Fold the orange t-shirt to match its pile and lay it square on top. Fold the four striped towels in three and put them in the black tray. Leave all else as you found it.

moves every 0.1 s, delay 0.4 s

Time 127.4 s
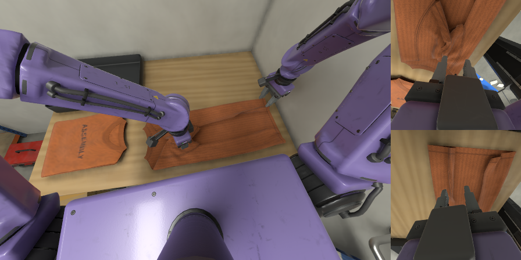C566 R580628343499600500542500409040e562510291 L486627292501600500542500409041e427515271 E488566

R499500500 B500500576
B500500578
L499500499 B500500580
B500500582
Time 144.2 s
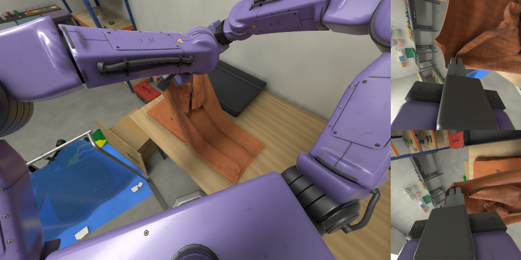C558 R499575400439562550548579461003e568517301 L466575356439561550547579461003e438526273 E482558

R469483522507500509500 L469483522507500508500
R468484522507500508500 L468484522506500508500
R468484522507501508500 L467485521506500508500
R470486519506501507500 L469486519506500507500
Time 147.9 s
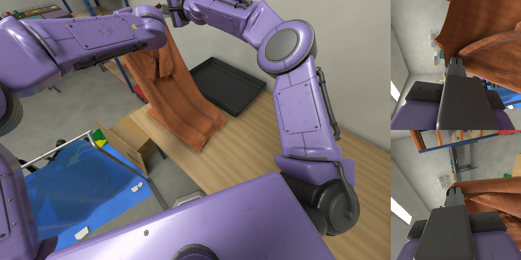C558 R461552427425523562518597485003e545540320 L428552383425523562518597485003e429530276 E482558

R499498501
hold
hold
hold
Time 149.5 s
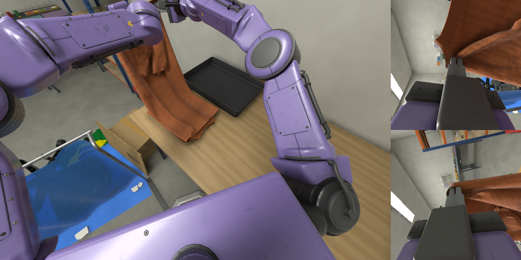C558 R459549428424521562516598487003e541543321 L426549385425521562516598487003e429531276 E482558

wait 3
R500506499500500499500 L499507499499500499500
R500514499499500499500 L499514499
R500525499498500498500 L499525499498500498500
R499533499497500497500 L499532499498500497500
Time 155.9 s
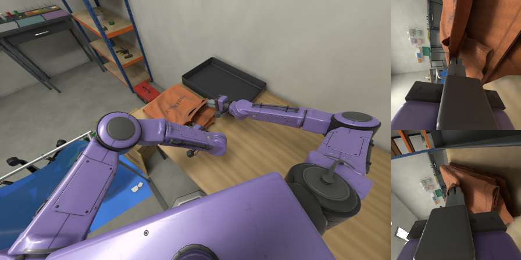C558 R514640382429538559529593476003e613584301 L481640338429538559529593476003e452573290 E482558

Re501502498
R501501499 L501501499
hold
hold
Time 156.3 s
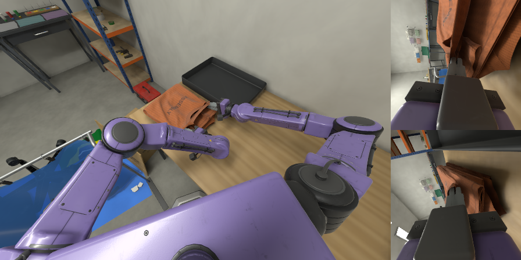C558 R517643380429538559530592476003e615586299 L484643336429539559530592476003e452578290 E482558

hold
hold
hold
hold
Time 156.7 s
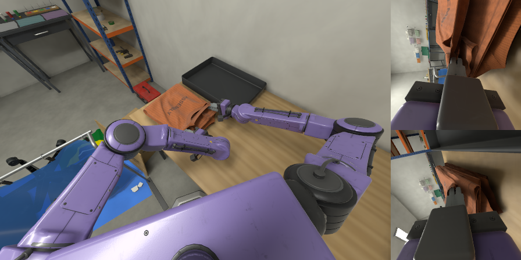C558 R518643379429539559530592475003e615587298 L484643336429539559530592476003e452580290 E482558

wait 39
R501500498 L501500499499500500500
R503500497 L501500498499499499500
R504501496499500499500 L502500498
R505501496 L502499498499500499500
R504500497499500499500 L502500498499500499500
R504501496499500499500 L501500498499500499500
R504500496499500499500 L502500498499500499500
R504501496 L502499498499500499500
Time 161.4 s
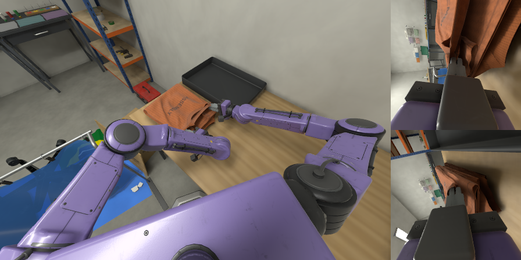C558 R518644378429539558530592475003e616586297 L485644335429540558531592475003e453579290 E482558

R503500498499500499500 L501500499499500499500
L500500499
hold
hold
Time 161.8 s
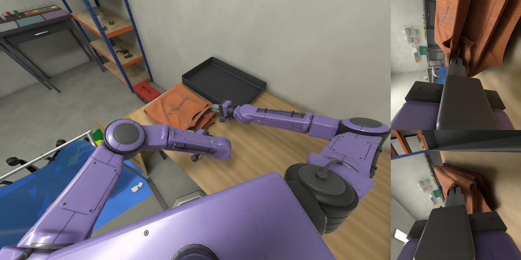C558 R520644377430541558531591474003e616584297 L486644334429541558532591474003e453579290 E482558

hold
hold
hold
hold
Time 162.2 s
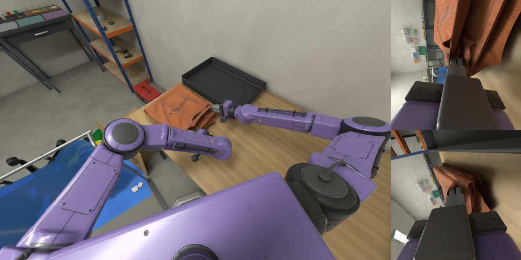C558 R521644377430542558532591473003e617583296 L486643334430542557533591473003e452579290 E482558

R500499499501500500517 L501499500500500500517
R501497498500500499519 L502498499500500499519
R503496496499500498500 L505496497499500498500
R507494495498500497500 L507495494498500497500
R510495492497500496500e501489498 L509494492497500496500e500497500
R512494491497500496500e506482494 L511494490497500496500e499499501
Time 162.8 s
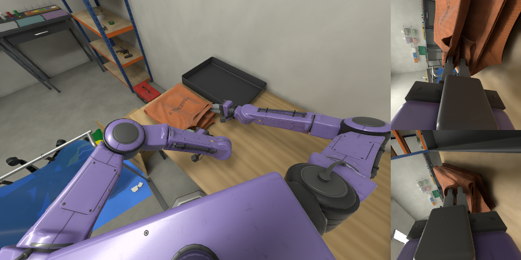C558 R521644376430542558533591473022e617583296 L486643334430542557533591473022e453579290 E482558

R511495489497500496503 L511494490497500496503
R509493491497500496500 L510494491497500496500
R508494492496500496500 L509493493496500496500
R507492493495500495500e496468502 L508492494496500495500
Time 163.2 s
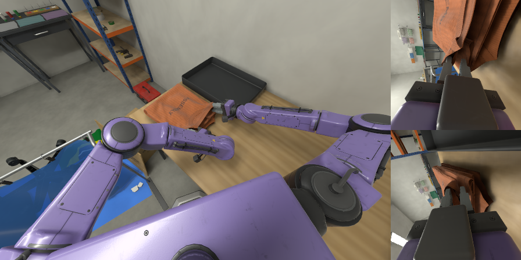C558 R523642374432546557536589471022e618579295 L489642332432547556536588471022e453578290 E482558

R509490492494500493500e493456503 L508490493495500494500
R511487492494500492504e487446504 L508487492494500493504
R512484492494500492500e480439504 L508484492493500492500
R511483492493501492500e474437503 L507484493493500492500
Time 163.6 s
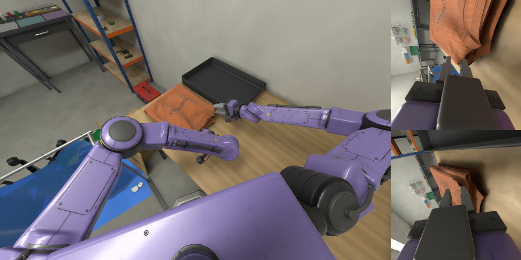C558 R527640371434552554540586467025e619572293 L493640329434553554541585467025e453577290 E482558

R509483493493501491500 L506484495494500492500
R508483494493500491504 L505484497494500492504
R506483496492500491500 L504484498493500491500
R505483496492500490504e437440499 L503483499492500491504e486491501
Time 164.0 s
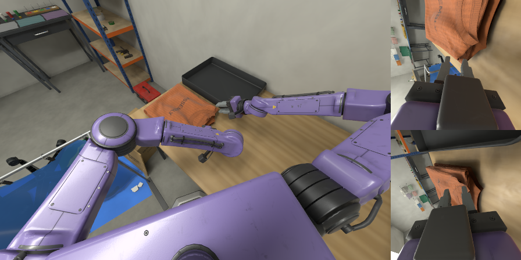C558 R531634368440563550549578460029e613548295 L496634326441564549549577459029e449573290 E482558

R503482497491500489500e427444497 L502482500491500490500
R503483497492500490500e426454494 L502483501491500490500
R502484498492500491500e433467492 L502484501492500491500
R502486498493500492503 L502487501494500492503
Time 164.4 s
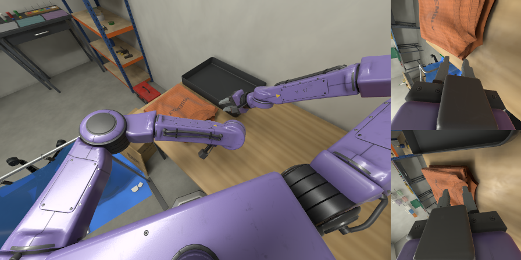C558 R534628366447573544556569453037e602532295 L498628325447573544557568454037e446571291 E482558

R502489499495500493500 L502489501495500494500
R501493499496500495500 L501492501497500496500
hold
R501499500 L500499501500500499500
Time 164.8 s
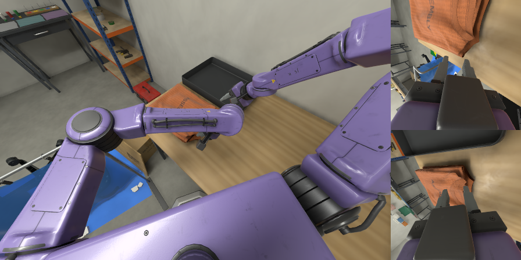C558 R535622365457583536563556447040e576514293 L499622325457583535564555447040e441569291 E482558

hold
hold
hold
R496500503499499499503 L497500502499500499503
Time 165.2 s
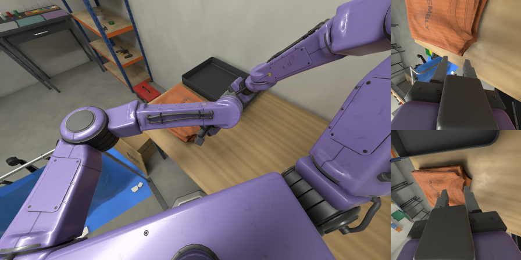C558 R536619365462587532566550444040e564510290 L499619326461587532567550445040e438569291 E482558

R491501507498499497509 L494501506497500497509
R484503512496500495500 L489503512495500495500
R479504516494500493508 L485505517494500493508
R474506519493500491500 L481507521493500491500e479525498
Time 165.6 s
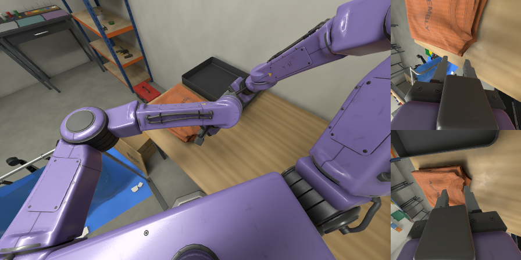C558 R536619365462587532566550444040e563510290 L499619326462587532567550445040e438569291 E482558

R471508521492500490508 L479509523492500490508e480529497
R470511521491500490500 L478511524491500490500
R470512521491499490506 L478513525491500490506
R471513521492499490500 L478513525492500490500
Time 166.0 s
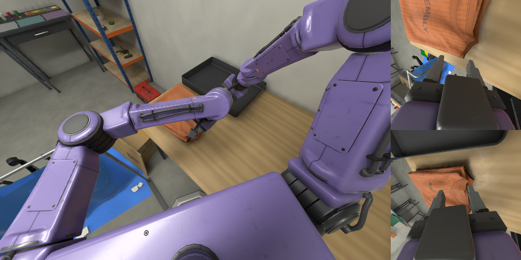C558 R530620369468591527570542442057e553511294 L495620330468591526570542442057e433573291 E482558

R471514521492500490503 L478514525492500489503e490521495
R470515522492500490500e481536524 L476515526492500490500e494521495
R469517523493500491500e487539526 L475518528492500491500e498519496
R473520521493500491500e489543525 L478521525493500491500e501516496
